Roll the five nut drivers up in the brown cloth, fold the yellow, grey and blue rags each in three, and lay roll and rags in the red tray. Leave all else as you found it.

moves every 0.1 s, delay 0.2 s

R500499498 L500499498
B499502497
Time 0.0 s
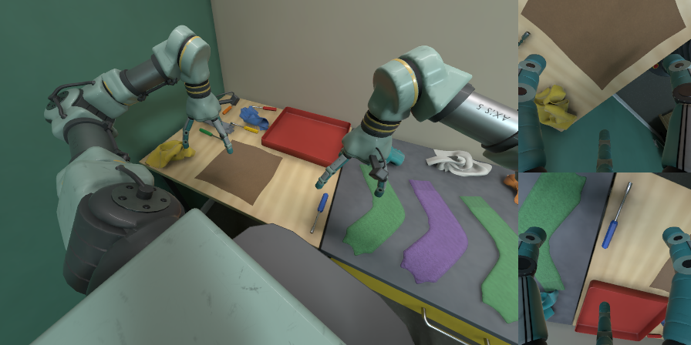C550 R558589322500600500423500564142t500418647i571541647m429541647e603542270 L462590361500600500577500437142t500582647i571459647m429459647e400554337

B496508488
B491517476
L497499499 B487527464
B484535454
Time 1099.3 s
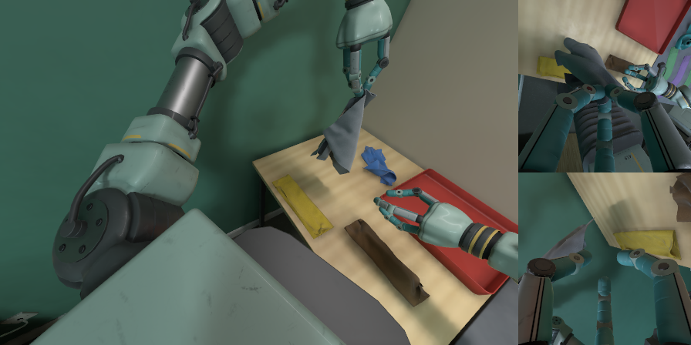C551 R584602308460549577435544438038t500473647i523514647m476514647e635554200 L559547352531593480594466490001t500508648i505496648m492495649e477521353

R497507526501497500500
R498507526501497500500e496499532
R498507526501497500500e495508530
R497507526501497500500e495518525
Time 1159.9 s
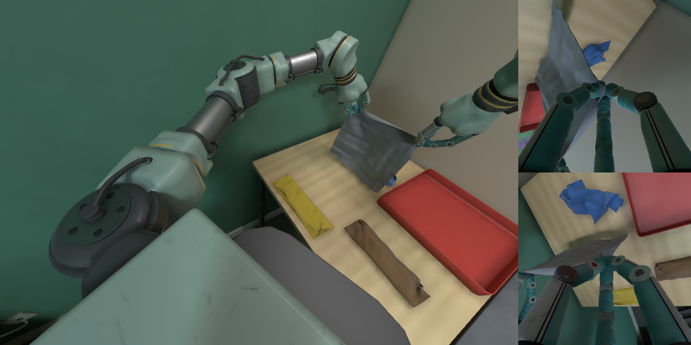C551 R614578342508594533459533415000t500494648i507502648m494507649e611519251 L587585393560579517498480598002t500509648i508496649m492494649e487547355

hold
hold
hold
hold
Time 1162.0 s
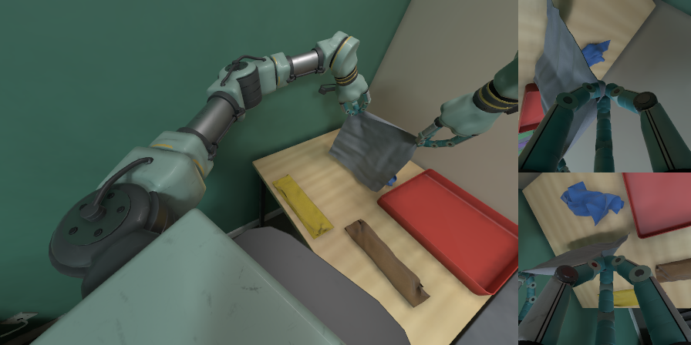C551 R615579342509594534459535415000t500494648i507502648m494507649e611520251 L588585393560578517498480598002t500509648i508496649m492494649e488547355

R510502503505500497500 L509502504503499498500
R506504501 L505504502
R502505499 L502505500
R497506496 L496506497500500502500
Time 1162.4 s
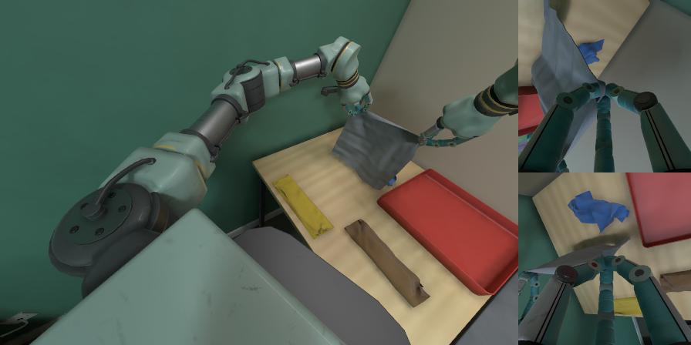C550 R617576347512591539461541417000t500494648i506502648m494507650e611518253 L590583398562576520496477597002t500509648i508496649m492494649e489546357

R494504495499500501500 L493504496499500503500
R492504494498500501500 L491503495499500503500
R492503494498500502500 L491503495498500503500
R491504494498500502500 L491504495498500503500
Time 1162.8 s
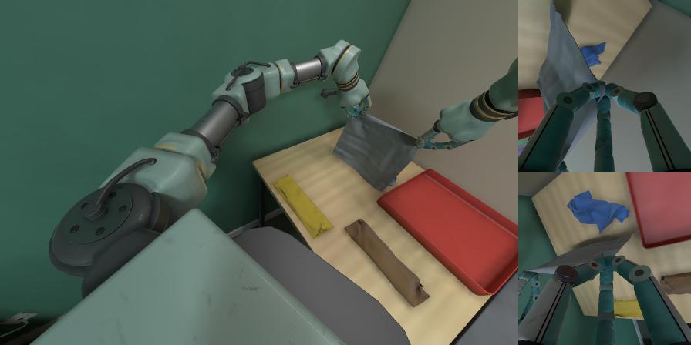C550 R616579347511591539461540417000t500494648i506502648m494507650e612519253 L590586398560577520497477597002t500509648i508496649m492494649e489547357

R492504494498500502500 L492504495498500504500
R491504494497499501500 L492504494499500504500
R491504494497499501500 L492504494499500504500
R491504494 L491504494499500503500
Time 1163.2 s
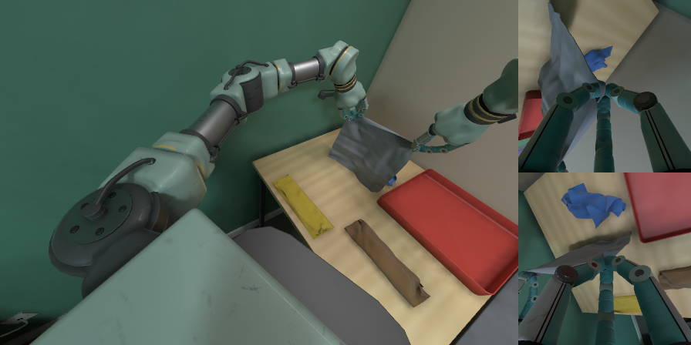C551 R615584342509593537460537416000t500494648i506502648m494507650e613523250 L588591393557580518498479598002t500509648i508496649m492494649e489550355

R491504494498500502500 L490503495498500503500
R490504493498500502500 L489504494498500504500
R489505492498500502500 L489505493498500505500
R487507491498499502500 L487506492497500506500
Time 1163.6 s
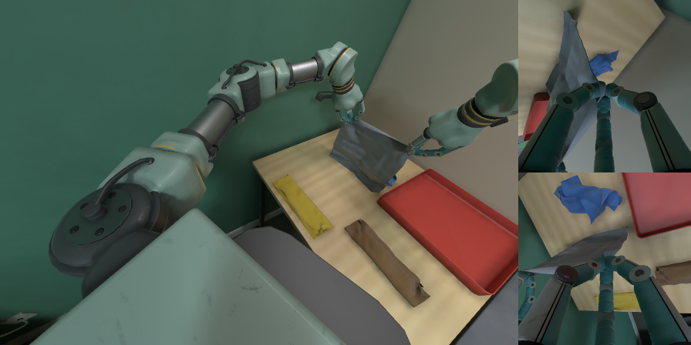C550 R610583344508594534460534415000t500494648i506502648m494507650e612520253 L584590395554583517499481598002t500509648i508496649m492494649e486546358

R486508490497499502500 L486507491497500506500
R484509490497499503500 L484508491497501506500
R483509490497499503500 L483509491497501507500
R482509490497499503500 L483508491496500507500
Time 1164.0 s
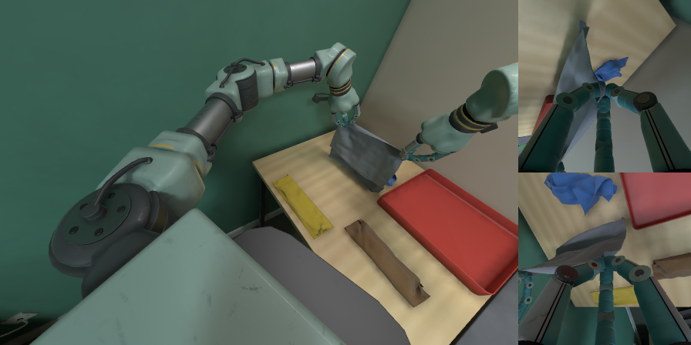C550 R606586341505595531460530414000t500494648i506502648m494507650e612520253 L579593392548587514500484599002t500509648i508496649m492494649e485546359

R483509489e499502503 L484508490496500507500
R483509489498499502500e499502503 L484509490497500507500
R484509489498499502500 L483509490497501507500
R484509490497499503500 L483509490497501507500
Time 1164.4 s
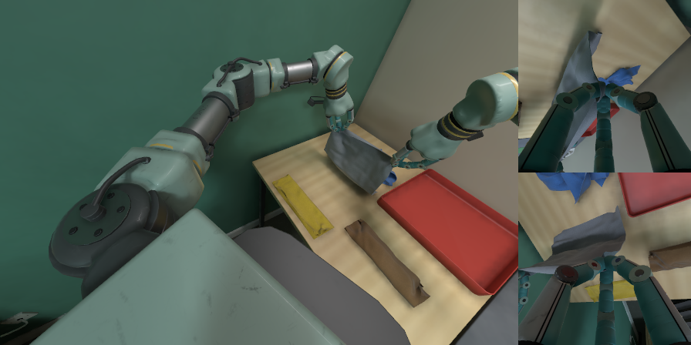C551 R601593335502596528460526412000t500494648i506502648m494507649e614524250 L575600386541591509502489599002t500509648i508496649m492494649e484548356

R483509490497499503500 L483509491496500507500
R483509490497499503500 L483509491496500507500
R483509489497499502500 L484509491496500507500
R484509489497499502500 L484509490497501507500
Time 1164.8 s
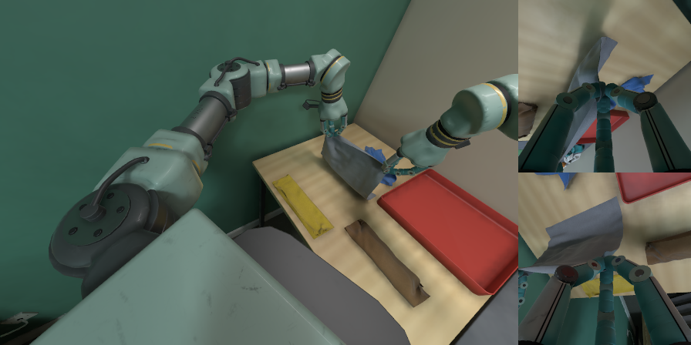C551 R595597332498597525460522411000t500494648i506502648m494507649e614525250 L569604383533594505503493600002t500509648i508496649m492494649e482548357

R483509489497499502500 L484509490497501507500
R484509490498499503500 L483508490497500507500
R483509490497499503500 L483508491496500508500
R483510489497499504500 L482510490496500508500
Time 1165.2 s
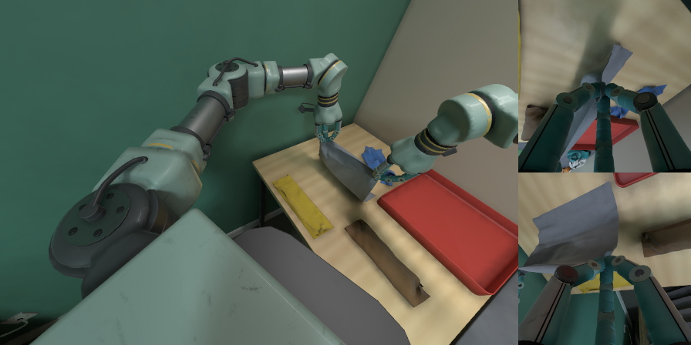C551 R589600329496598521461518410000t500494648i506502648m494507649e614526251 L563607380526597501505498600002t500509648i508496649m492494649e481548357

R481511488496499504500 L482511490496501509500
R480512488497498505500 L481512489497501509500
R480512488497498505500 L481512489496501509500
R480512487497498505500 L480511488496500509500
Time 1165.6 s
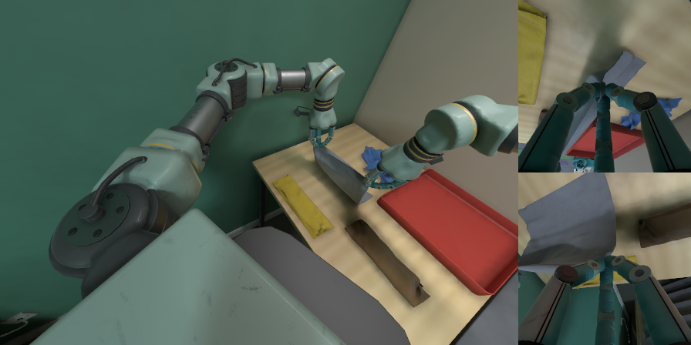C551 R582605325491598517461513409000t500494648i506502648m494507649e614528252 L557611377516599496505503600002t500509648i508496649m492494649e480548357

R480511488496499505500 L480512488496500509500
R479511488496499505500 L480512488496500509500
R479512488496499505500 L481512489496501509500
R480512487497498505500 L481512489496501510500
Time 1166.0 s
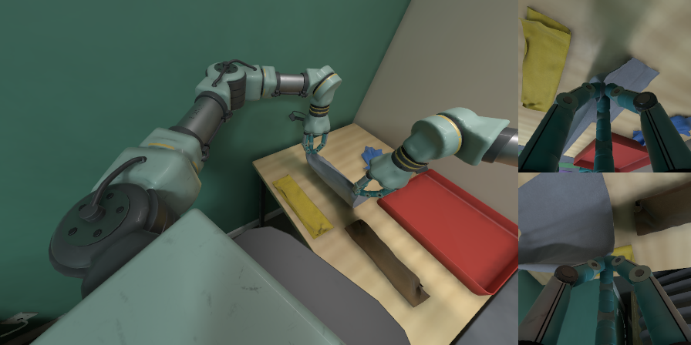C551 R575609321485598513463506407000t500494648i506502648m494507649e614532253 L549616373505599491505509600002t500509648i508496649m493494649e479549358

R480512488497498505500 L481512489496501510500
R481511488497499505500 L482512489497500509500
R482510489496499505500 L483510490497500508500
R485508490497499504500 L485509491497500507500
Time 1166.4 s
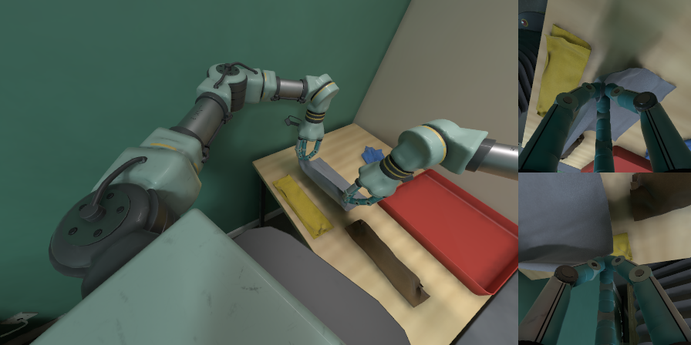C551 R568614318479597508464500407000t500494648i506502648m494506649e614536254 L542621370494599486504514599002t500509648i508496649m493494649e479550358

R487507492498499503500 L488507493497501506500
R491505494499499503500 L491506494
R494503495499499502500 L494503495499500503500
R497501496 L496501496500500502500
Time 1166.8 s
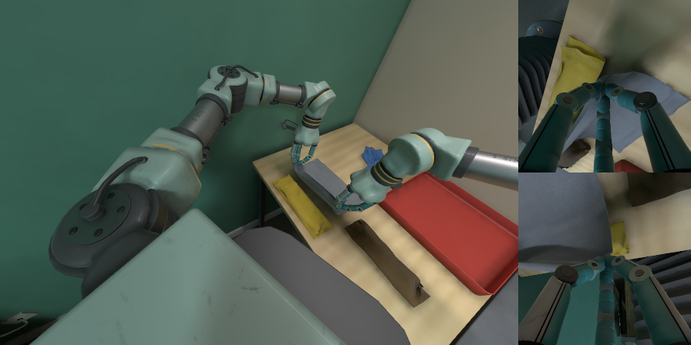C551 R562618315474596505465495406000t500494648i506502648m494506649e614539255 L537624367486597482503518598002t500509648i508496649m493494649e479551358

hold
L499499499
hold
hold
R499500498 L499501498500500501500
